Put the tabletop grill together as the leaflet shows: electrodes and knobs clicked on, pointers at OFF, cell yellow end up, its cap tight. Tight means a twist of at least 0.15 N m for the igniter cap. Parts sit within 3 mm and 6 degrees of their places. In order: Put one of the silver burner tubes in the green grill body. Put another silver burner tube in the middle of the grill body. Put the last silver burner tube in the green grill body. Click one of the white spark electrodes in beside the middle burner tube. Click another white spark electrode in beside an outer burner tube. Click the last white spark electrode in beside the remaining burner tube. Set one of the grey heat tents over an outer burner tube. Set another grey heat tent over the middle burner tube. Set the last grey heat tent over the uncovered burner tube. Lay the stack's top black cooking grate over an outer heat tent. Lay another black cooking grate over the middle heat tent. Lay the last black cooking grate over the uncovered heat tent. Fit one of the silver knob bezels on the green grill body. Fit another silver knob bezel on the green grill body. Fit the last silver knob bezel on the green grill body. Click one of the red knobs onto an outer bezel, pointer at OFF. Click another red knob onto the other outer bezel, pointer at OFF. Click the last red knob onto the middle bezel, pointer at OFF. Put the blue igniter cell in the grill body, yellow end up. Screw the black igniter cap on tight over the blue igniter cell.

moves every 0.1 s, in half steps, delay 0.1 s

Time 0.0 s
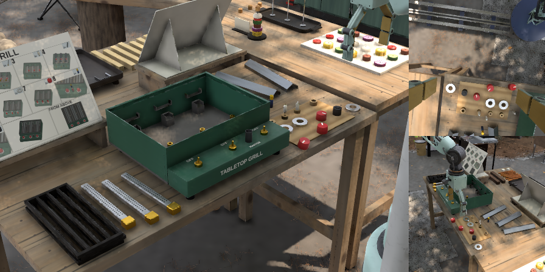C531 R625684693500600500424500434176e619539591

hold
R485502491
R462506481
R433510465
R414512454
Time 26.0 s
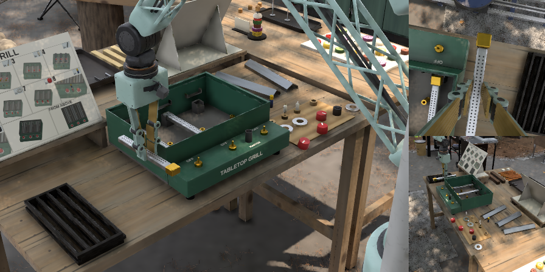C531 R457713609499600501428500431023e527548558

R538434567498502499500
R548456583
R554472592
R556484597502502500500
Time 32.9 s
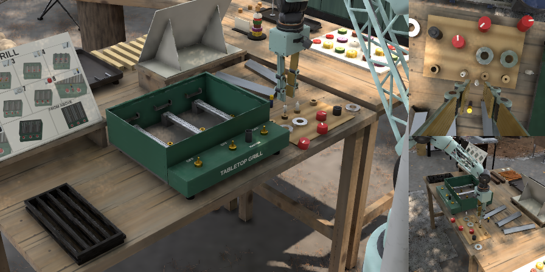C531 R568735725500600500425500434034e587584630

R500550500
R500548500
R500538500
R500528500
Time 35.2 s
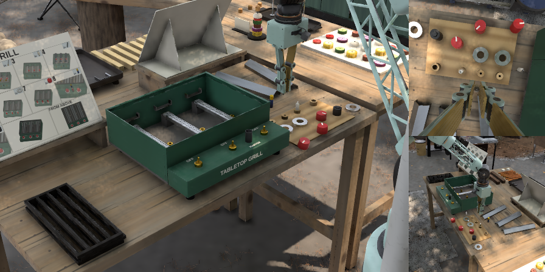C531 R564722722500600501424501434012e585574623

R444436465
R436448460
R429460456
R423470449
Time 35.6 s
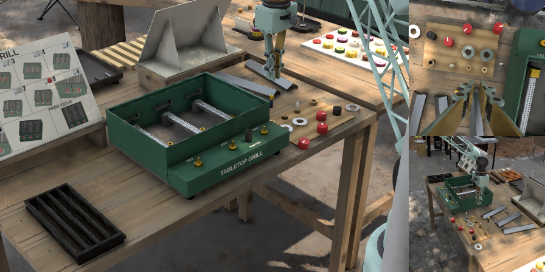C531 R553710716500600501425501434012e580567616

R416480445
R411488442
R407498443
R409500443
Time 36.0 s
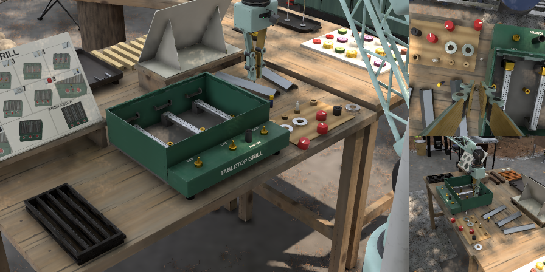C531 R535705704501600501425501434012e571562608

R409510441
R411516440
R413524442
R416534445
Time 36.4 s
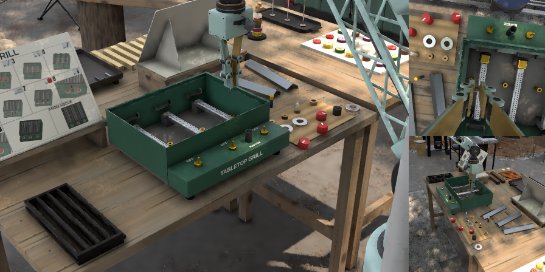C531 R513707690501600500425501434012e557560600

R424546451
R434558459
R450570467
R466576478
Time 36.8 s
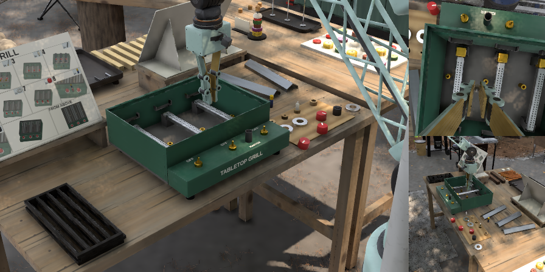C531 R498718680502600500425501434012e546566600

R483564488
R493544496
R500522498
hold
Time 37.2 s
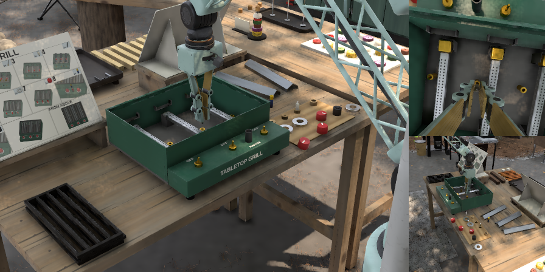C531 R494731678501600499425500434012e543571602

hold
R500500500
hold
R500512500
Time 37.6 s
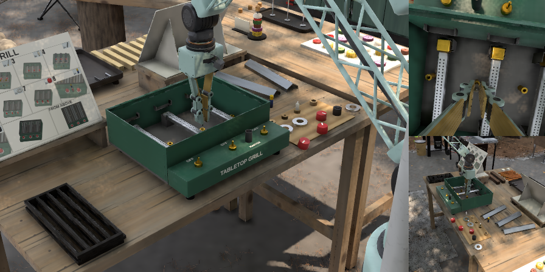C531 R494731678500600500425500434012e543571602

R500520500
R498526500
R500522500
R500520500
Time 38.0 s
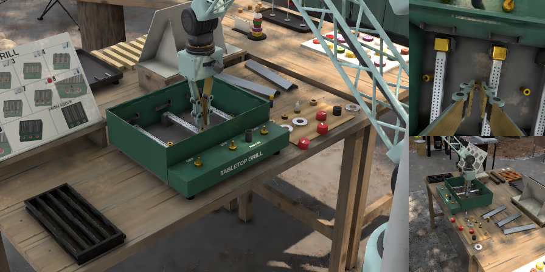C531 R494735678500600499425500434012e542573604

R500518500
R500510500
hold
hold
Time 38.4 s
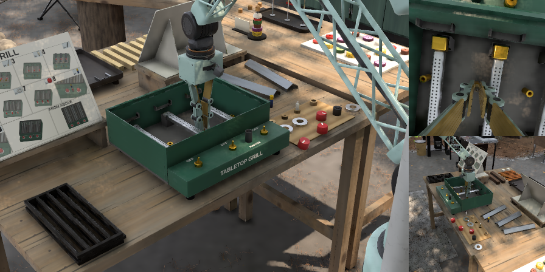C531 R494737678500600500425500434012e542574604

R500502500
R500498500
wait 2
R500496500500502500515
R500496500500502500508
R500498500500500500500
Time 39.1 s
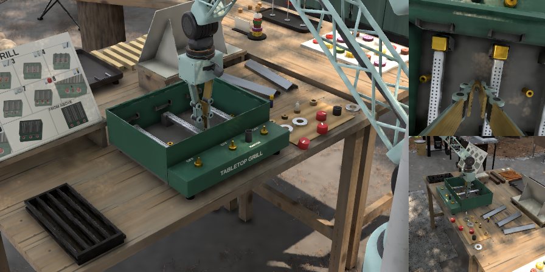C531 R494737678500600500424500435013e542574604

hold
R500490500
R500470500
R502446500500496500500
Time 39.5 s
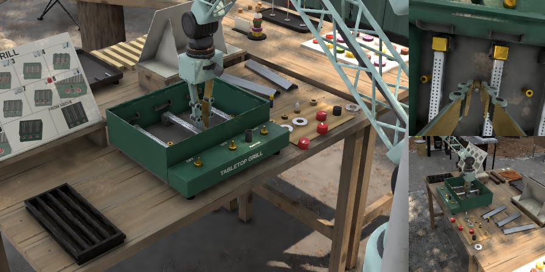C531 R494735678500600500424500435020e543572603

R504430501500492500500
R511426503500484500500
R520434505498472500500
R527448508498466499513
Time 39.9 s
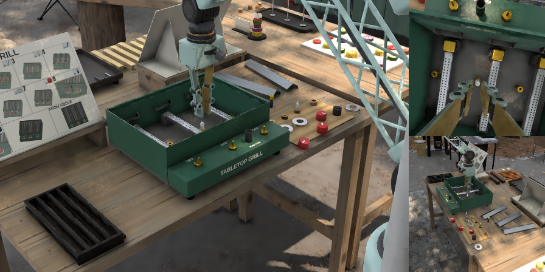C531 R495722678500600501429500430020e546566599

R533458508498464499500
R535464508500462498500
R540470511500462500500
R542474510500464500500
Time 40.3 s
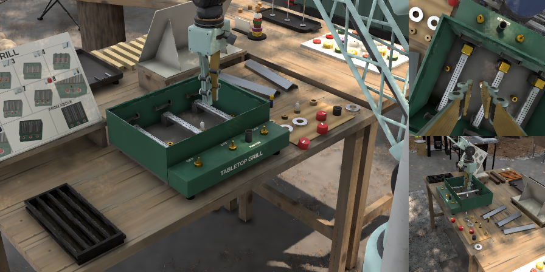C531 R503711680500600500453500412033e553559597

R547478513498464499500
R546480511500464498500
R547486513500466498500
R550486510500464498500
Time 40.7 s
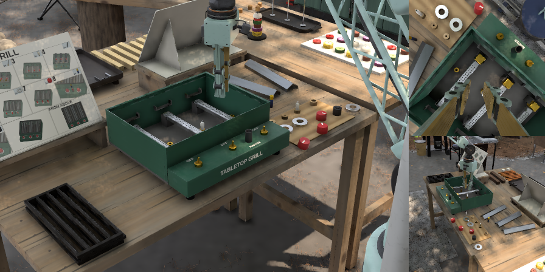C531 R513707682500600500479500402033e560555596

R550488512500464500500
R550492512500464500500
R550494512500464498500
R549496512500464498500
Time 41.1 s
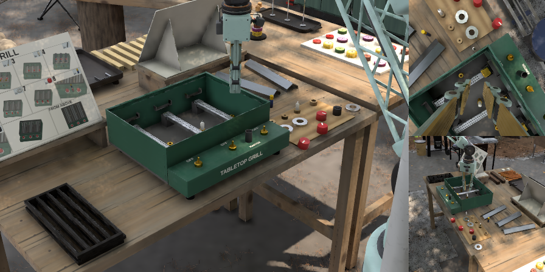C531 R524704685499600500506500400033e566553597

R550498512500464498500
R550500512500464498500
R551504514500464500500
R550508512500464500500
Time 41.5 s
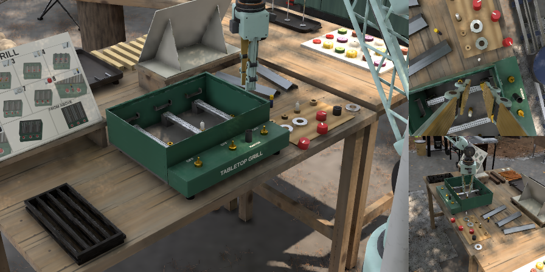C531 R534704687500600500533500406033e572552599

R549514512501466498500
R544524512501466498500
R540536511500468498500
R533554506500474500500
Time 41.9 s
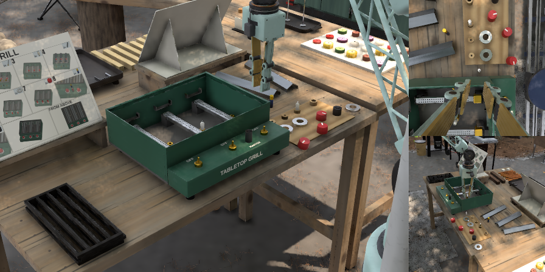C531 R543707690500600500554500416033e576553601

R517576504500484500500
R509588502
R502592501502498500500
R500580500
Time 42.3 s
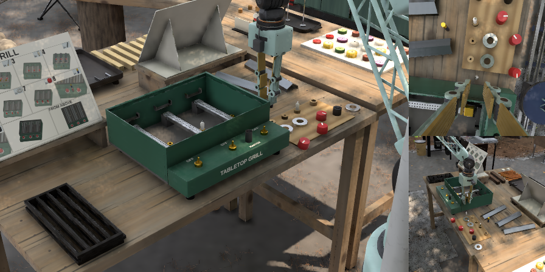C531 R548725691500600499565499424033e575562610

R500558498
R500534500
hold
R500500500
